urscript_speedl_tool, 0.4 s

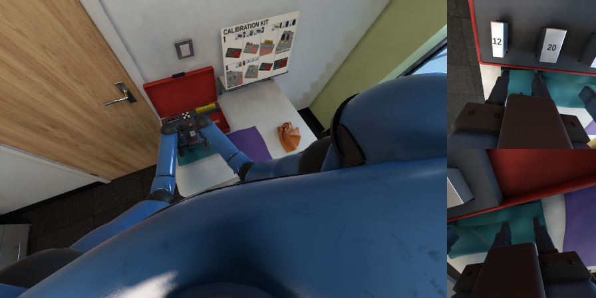R -92 829 400, 0 100 0, 95 -1 31, 43. L -245 829 362, 0 100 0, 95 0 30, 43. Base. Head -22 66. Camera 864, 0 91 41, 100 0 0

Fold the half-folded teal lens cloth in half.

speedl(in_tool([-0.023, 0.008, -0.056, 0.01, -0.01, -0.25]), a=5) # right
rq_move(142) # right
speedl(in_tool([-0.027, -0.005, -0.060, 0.00, 0.00, 0.21]), a=5) # left
rq_move(148) # left
set_base([0.000, 0.000, 0.000])
set_head([0.00, 0.00])
